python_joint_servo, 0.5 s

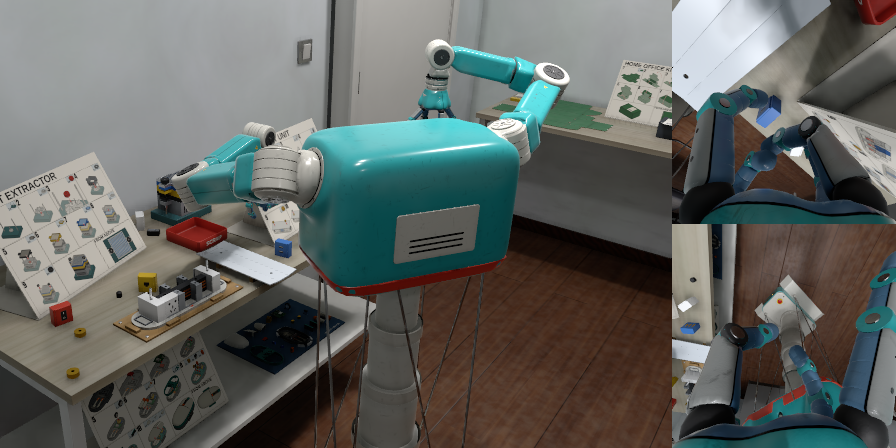R joints 86 77 -55 122 112 -101 -112, 354 -273 359, 0 0 -100, -100 0 0, 19, tips 0 -16 123, 93 0 111, 0 16 123, -96 0 108. L joints 60 32 -49 84 -115 101 92, 507 161 133, 1 -1 -100, 78 63 0, 0, tips 0 -18 98, 28 0 123, 0 -19 87, -28 0 123. Torso joints 493. Base. Camera -1192 727 912, 82 -39 -41, -41 -91 4
right.servo_j([1.505, 1.344, -0.969, 2.132, 1.963, -1.766, -1.960])
right.gripper.move(0.019)
right.move_thumb(0.000, -0.016, 0.123)
right.move_index(0.093, 0.000, 0.111)
right.move_middle(0.000, 0.016, 0.123)
right.move_ring(-0.096, 0.000, 0.108)
left.servo_j([1.048, 0.559, -0.850, 1.468, -2.011, 1.756, 1.613])
left.gripper.move(0.000)
left.move_thumb(0.000, -0.018, 0.098)
left.move_index(0.028, 0.000, 0.123)
left.move_middle(0.000, -0.019, 0.087)
left.move_ring(-0.028, 0.000, 0.123)
torso.move(0.493)
base.move(0.000, 0.000, 0.000)

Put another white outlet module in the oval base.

right.move_index(0.096, 0.000, 0.108)
right.move_ring(-0.096, 0.000, 0.109)
left.servo_j([1.196, 0.157, -0.881, 1.039, -2.138, 1.694, 2.173])
left.move_thumb(0.000, -0.022, 0.090)
left.move_middle(0.000, -0.019, 0.091)
